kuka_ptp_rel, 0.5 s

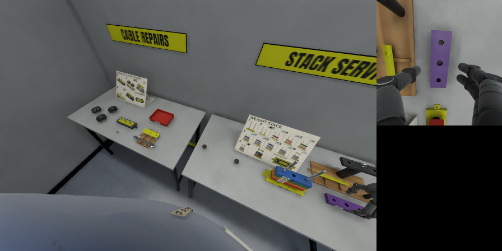R joints 89 69 -121 79 -61 5 -79, 656 -746 77, -5 0 -100, -100 -2 5, 87, tips 0 -55 177, 15 54 178, -15 54 178. Torso joints 900. Base. Camera 127 23 893, 59 29 -75, 43 -90 -1

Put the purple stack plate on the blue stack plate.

PTP_REL {A1 -2.00, A2 -0.26, A3 -0.05, A4 -1.07, A5 1.92, A6 0.17, A7 -0.46}
GRIP(87.8)
